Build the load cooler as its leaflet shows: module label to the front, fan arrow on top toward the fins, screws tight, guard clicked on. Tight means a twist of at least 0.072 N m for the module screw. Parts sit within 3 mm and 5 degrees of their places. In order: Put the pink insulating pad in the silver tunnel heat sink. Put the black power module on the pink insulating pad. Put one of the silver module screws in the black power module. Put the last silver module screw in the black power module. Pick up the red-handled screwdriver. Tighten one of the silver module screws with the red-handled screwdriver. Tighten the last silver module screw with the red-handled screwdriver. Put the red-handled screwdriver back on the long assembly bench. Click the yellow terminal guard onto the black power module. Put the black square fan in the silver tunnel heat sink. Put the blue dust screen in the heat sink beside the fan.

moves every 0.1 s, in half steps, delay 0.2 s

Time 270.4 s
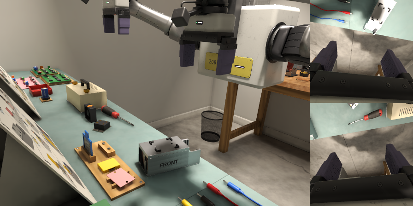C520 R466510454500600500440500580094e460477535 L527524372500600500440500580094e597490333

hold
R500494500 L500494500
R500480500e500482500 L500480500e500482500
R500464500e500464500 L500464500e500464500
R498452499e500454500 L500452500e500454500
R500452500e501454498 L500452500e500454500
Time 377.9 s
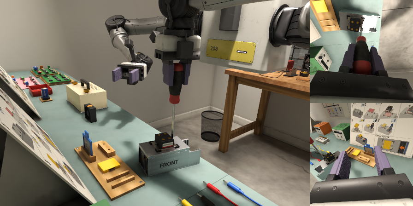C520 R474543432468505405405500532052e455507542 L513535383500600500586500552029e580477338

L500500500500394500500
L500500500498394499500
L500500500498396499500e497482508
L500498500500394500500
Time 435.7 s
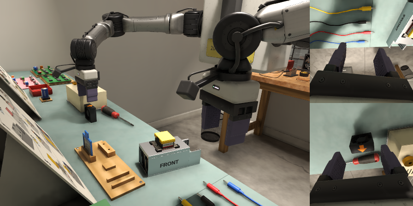C520 R437570453500600500439500579076e452503531 L532551346500600500460500592060e609480331

R500536500
R502542501
R500536500
R500532500
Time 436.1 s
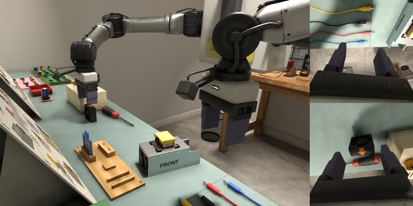C520 R437575453500600500439500579076e452505530 L532551346500600500460500592060e609480331

R500526500
R500516500
R500506500
hold
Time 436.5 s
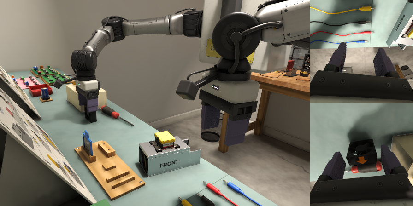C520 R437581453500600500439500579076e452508529 L532551346500600500460500592060e609480331

R500500500
R500500500500498500496
hold
hold
hold
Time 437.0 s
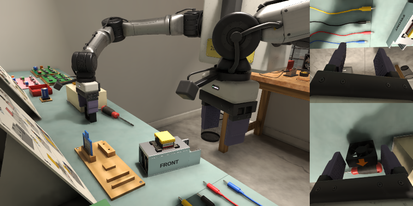C520 R437581453500600500438500579076e452508529 L532551346500600500460500592060e609480331

R500500500500500500496
hold
R500500500500500500496
hold
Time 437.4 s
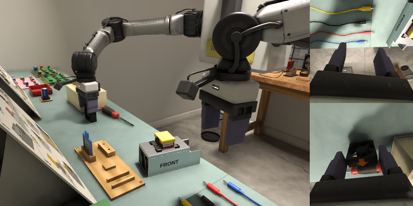C520 R437581453500600500438500579068e452508529 L532551346500600500460500592060e609480331

R500500500500500500496
hold
R500500500500500500496
hold
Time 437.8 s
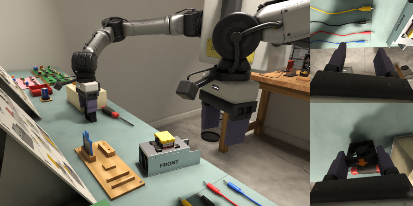C520 R437581453500600500438500579060e452508529 L532551346500600500460500592060e609480331

R500500500500500500496
hold
R500500500500500500505
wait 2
R501476498
R505450496500496500500e500474507
R514428488500486500500e497462500
R524426481500476500500e497460498
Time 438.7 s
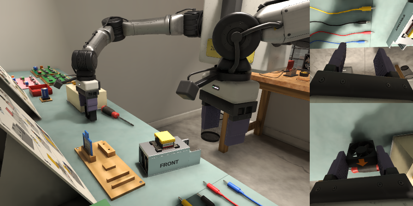C520 R438575452500600500436500577060e452506530 L532551346500600500460500592060e609480331

R536436475500468500500
R542450471500462500500
R541466468500462500500
R540476470500462500500
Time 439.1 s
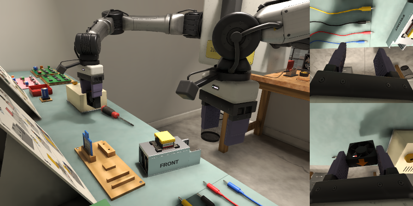C520 R445563448500600500422500562060e451499528 L532551346500600500460500592060e609481331

R540482470500462500500
R540486470500462500500
R540490470500462500500
R540492470500462500500
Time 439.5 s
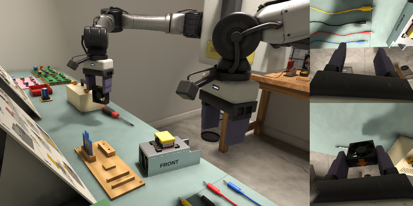C520 R453559442500600500408500538060e451498522 L532551346500600500460500592060e609481331

R540494470501462498500
R541496468500460497500e499492464
R541498468498462499500
R540498470499462502500
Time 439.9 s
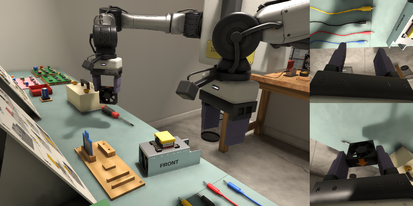C520 R463557434501600500400501506060e451497515 L532551346500600500460500592060e609481331

R542500471500462500500
R542498471500462500500
R540498470500462500500
R540498470500462500500
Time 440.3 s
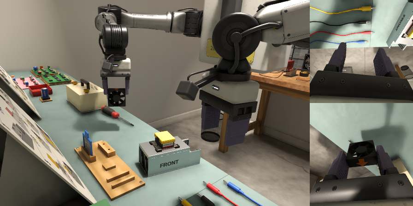C520 R471557429500600500402500482060e451497507 L532551346500600500460500592060e609480331

R540500470500462500500
R540500470500462500500
R540498470500462500500e507492460
R540498470500462500500
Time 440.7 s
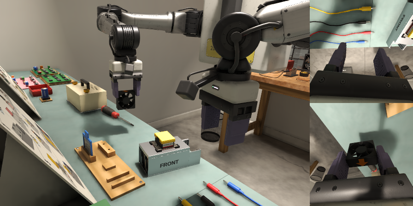C520 R480557423500600500411500455060e453497499 L532551346500600500460500592060e609480331

R540498470500462500500
R541500468500462500500
R541500468500462500500
R540498470498462499500
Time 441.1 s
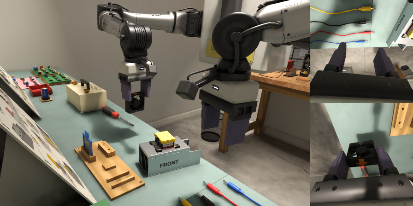C520 R489557416500600500427500432060e455496490 L532551346500600500460500592060e609480331

R540498470498462499500
R542498471499462502500
R542500471499462502500
R540500470500462500500
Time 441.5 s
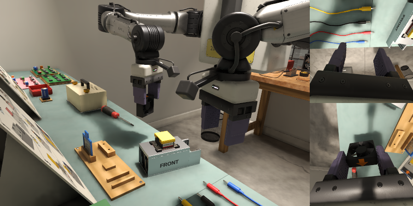C520 R498557410500600500449500414060e458497481 L532551346500600500460500592060e609480331

R540500470500462500500e521498456
R540498470500462500500e521496458
R540498470500462500500e521496458
R540498470500462500500
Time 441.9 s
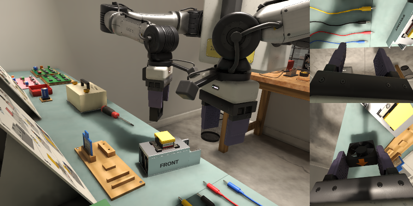C520 R506556404500600500476500403060e462497472 L532551346500600500460500592060e609481331

R541498468499462502500
R540504470500462500500
R542498471500462500500
R540498470500462500500
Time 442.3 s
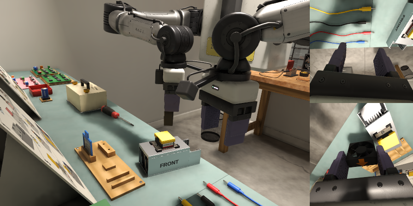C520 R515556397500600500504500400060e468497463 L532551346500600500460500592060e608480331

R539500472498462499500
R538504473498466499500
R530514477500472500500
R522522484500480500500
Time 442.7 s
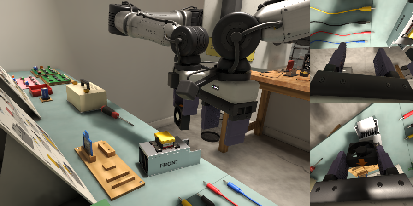C520 R524557391500600500533500406060e473498456 L532551346500600500460500592060e608480331

R510532493500490500500
R501538498
R500528500
hold
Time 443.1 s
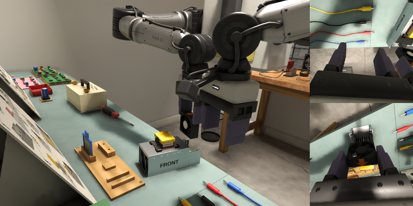C520 R526563389500600500540500408060e476503453 L532551346500600500460500592060e608480331

hold
hold
R500516500499498502500
R498532499
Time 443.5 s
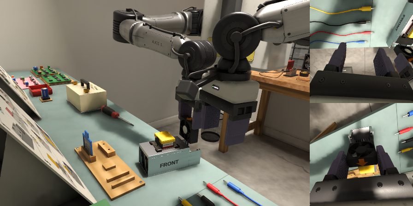C520 R527564389500600500540500408060e476503453 L532551346500600500460500592060e608480331

R500540500500498500500
R500538500
R500536500
R500536500
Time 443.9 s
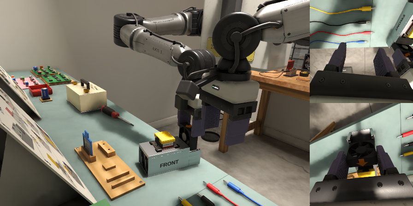C520 R526572389500600500541500409060e477508452 L532551346500600500460500592060e608480331

R500532500
R500526500
R500520500
R500514500
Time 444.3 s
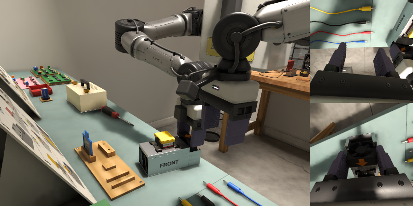C520 R527579389500600500541500409060e478512452 L532551346500600500460500592060e608480331

R498508499
hold
hold
R500502500500500500511
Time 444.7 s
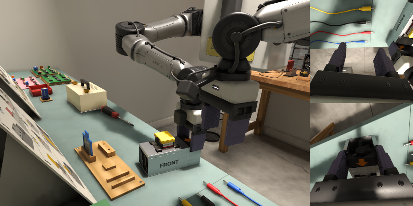C520 R526581389500600500541500409060e478513452 L532551346500600500460500592060e608480331

hold
hold
R500500500
hold
hold
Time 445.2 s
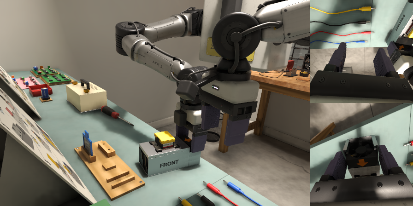C520 R526581389500600500541500409071e478514452 L532551346500600500460500592060e608480331

R500476500
R496452499500502500496
R480436500500510500500e484454508
R464436501500520500500e480458517
R448448499500528500496e476470525
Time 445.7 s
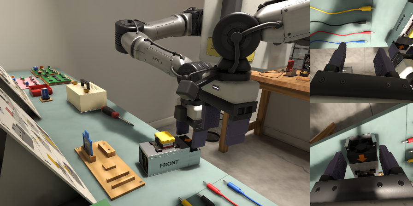C520 R525573389500600500538500408067e477508453 L533551346500600500460500592060e608480331

R437464497500534500500e478476523
R431478498500536500496e477486528
R431482498500536500500
R432488497500538500496
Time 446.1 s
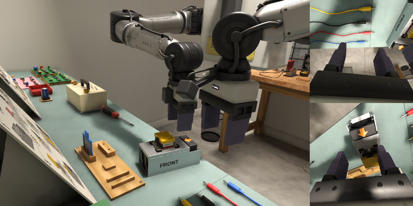C520 R514565389500600500519500402059e471503458 L532551346500600500460500592060e608479331

R431494498500538500500
R430490500500538500496
R430490500500536500500
R430490497500536500496
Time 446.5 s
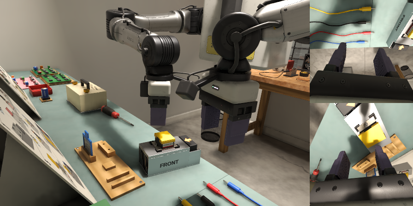C520 R500562388500600500491500400051e468502463 L532551346500600500460500592060e608479331

R432490497500538500500
R431490498500538500496
R431490498499538502500e492488511
R430490497499536502496
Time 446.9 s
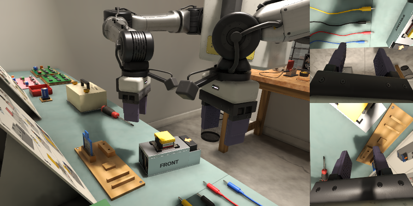C520 R485560387500600500464500407043e465502467 L532551346500600500460500592060e608479331

R431490498500536500500
R431488498500538500496
R431492498500538500500
R436494499500534500496
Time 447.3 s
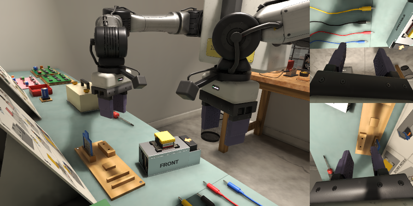C520 R470557387500600500440500420035e464501468 L532551346500600500460500592060e609480331

R444500498500530500500
R458512499500522500496
R473524500499514502500
R486536499499508502495
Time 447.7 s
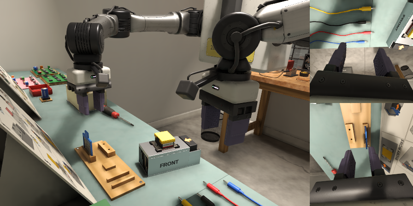C520 R457557386500600500423500437027e465502467 L532551346500600500460500592060e609480331

R496540499e504516491
R501526498
R503510500
hold
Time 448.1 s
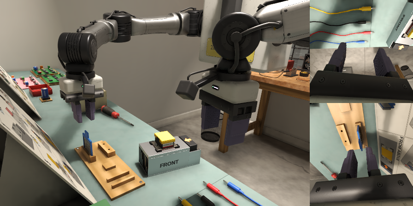C520 R454564386500600499419499441022e466505467 L532551346500600500460500592060e608480331

hold
R500516503503500500500
R500530503
R503536502
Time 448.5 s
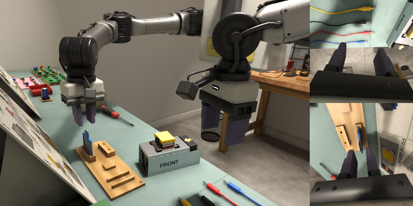C520 R454565386500600499420499441022e466506467 L532551346500600500460500592060e608480331

R500530503
R500530503
R499526502
R500516500
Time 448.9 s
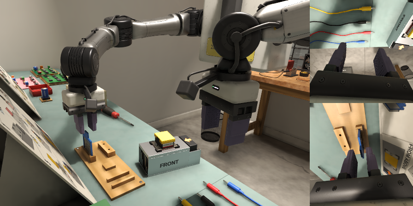C520 R455572387500600500419500441022e466510466 L532551346500600500460500592060e608480331

hold
R500500500
hold
R500500500500500500497
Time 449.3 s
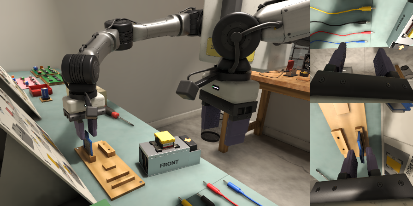C520 R455575387500600500420500441022e467511466 L532551346500600500460500592060e608480331

hold
hold
hold
R500500500500500500497
hold
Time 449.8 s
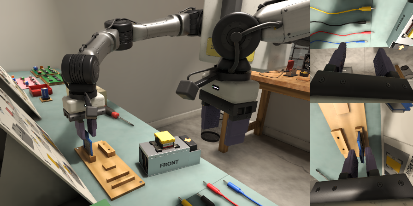C520 R455575387500600500420500441019e467511466 L532551346500600500460500592060e608480331

R500500500500500500497
hold
R500500500500500500497
hold
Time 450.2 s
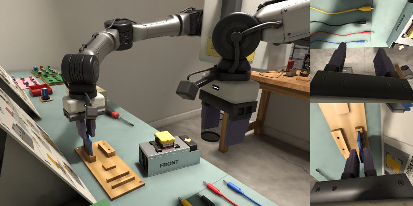C520 R455575387500600500420500441013e467511466 L532551346500600500460500592060e608480331

R500500500500500500497
hold
R500500500500500500497
hold
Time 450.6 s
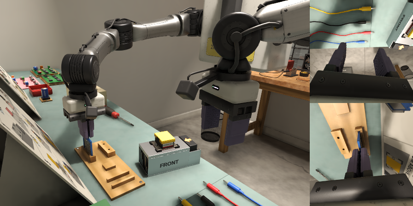C520 R455575387500600500420500441004e467511466 L532551346500600500460500592060e608480331

hold
R500500500500500500507
hold
hold
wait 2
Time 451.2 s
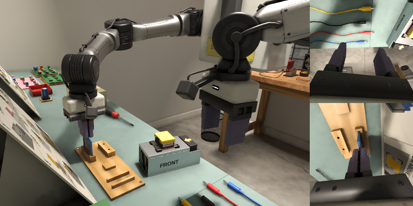C520 R455575387500600500420500441003e467511466 L532551346500600500460500592060e608480331

hold
R500476500
R503448500
R513424500500502500500e490452507
R529416502e489444512
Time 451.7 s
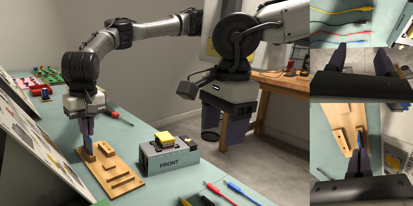C520 R455570387500600500420500441004e466508467 L533551346500600500460500592060e608480331

R556422502500504500500
R580438503501508498500
R598460503501508498500
R606476502500508500500
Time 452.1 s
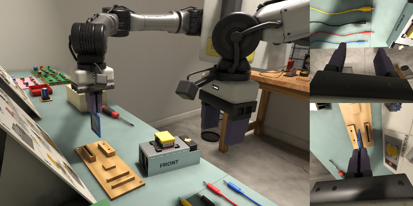C520 R466554388500600500417500444004e464498469 L532551346500600500460500592060e608480331

R609490502500510500500e507488490
R610496503501510498500e513488480
R610500503501510498500
R610500503498510499500
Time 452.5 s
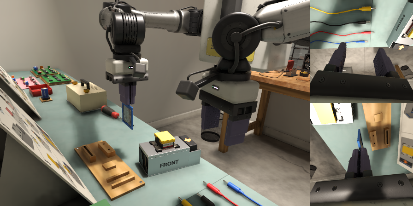C520 R489550389499600500414500449004e465495467 L532551346500600500460500592060e608480331

R610502503498508499500
R610500503501508498500
R606500502501510498500e532498457
R598504503500508500500e533494460
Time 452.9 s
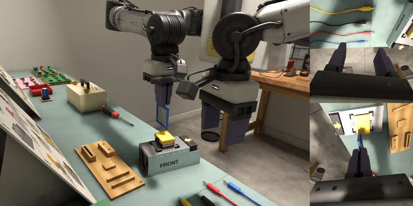C520 R512550390500600500411500455004e470495460 L532551346500600500460500592060e608480331

R573516503500506500500 L500500500
R549530502
R522540501
R507542500
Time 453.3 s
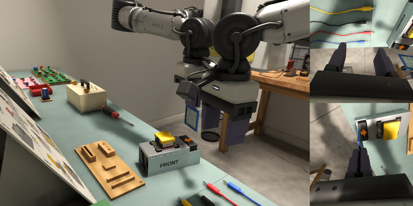C520 R528554390500600500408500460004e476496453 L533551346500600500460500592060e608480331

R500526500
hold
R498500499500502500500
hold
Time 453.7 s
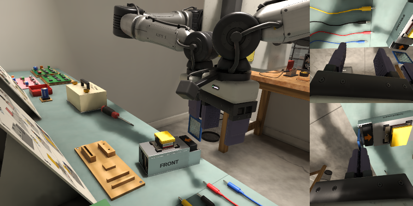C520 R529559390500600500409500460004e477500452 L532551346500600500460500592060e608480331

R500500500
R500504500
R499516502
R500530503498498499500
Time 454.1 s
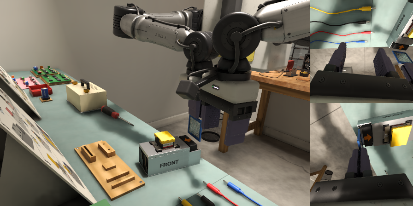C520 R529560390500600500408500460004e477500452 L532551346500600500460500592060e608480331

R500538503
R500540500
R500538500
R500536500
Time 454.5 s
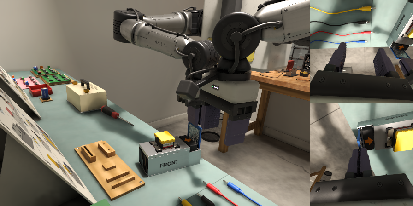C520 R529567391500600500409500460004e477505452 L532551346500600500460500592060e608480331

R500534500
R500530500e505512496
R500522500
R500516500
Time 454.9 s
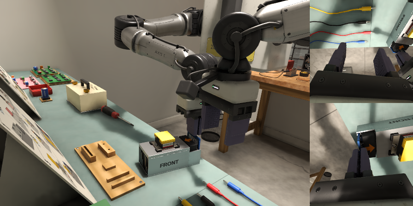C520 R529574391500600500409500460004e478509452 L532551346500600500460500592060e608480331

hold
hold
R499504502500500500513
hold
hold
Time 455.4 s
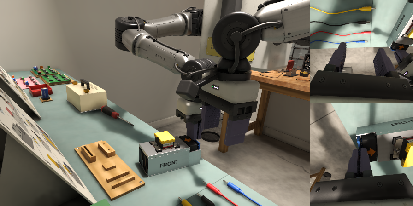C520 R529576390500600500409500460004e478509452 L532551346500600500460500592060e608480331

hold
hold
hold
hold
